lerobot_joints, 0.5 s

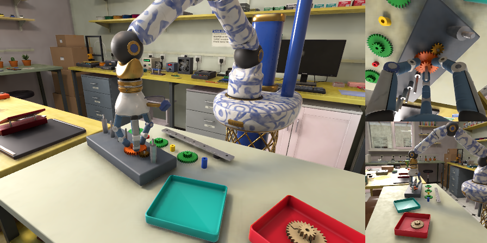R joints 7 46 -7 84 7 51 -10, 585 -114 60, -1 0 -100, 99 -12 -1, 28, tips 0 -22 146, 19 11 146, -19 11 146. Torso joints 567. Camera 945 296 327, -77 -53 -36, -57 82 1
{"j1.pos": 7.4, "j2.pos": 45.7, "j3.pos": -7.3, "j4.pos": 83.8, "j5.pos": 6.7, "j6.pos": 51.3, "j7.pos": -9.8, "grip.pos": 19, "thumb_x.pos": 0.0, "thumb_y.pos": -21.6, "thumb_z.pos": 146.0, "index_x.pos": 18.7, "index_y.pos": 10.8, "index_z.pos": 145.9, "middle_x.pos": -19.1, "middle_y.pos": 11.4, "middle_z.pos": 146.0, "t1.pos": 567.1}

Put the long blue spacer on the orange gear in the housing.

{"j1.pos": 7.3, "j2.pos": 44.2, "j3.pos": -7.5, "j4.pos": 83.4, "j5.pos": 6.5, "j6.pos": 53.2, "j7.pos": -9.7, "grip.pos": 23, "thumb_x.pos": 0.0, "thumb_y.pos": -24.3, "thumb_z.pos": 146.0, "index_x.pos": 21.4, "index_y.pos": 12.7, "index_z.pos": 147.0, "middle_x.pos": -21.3, "middle_y.pos": 12.1, "middle_z.pos": 147.0, "t1.pos": 567.1}
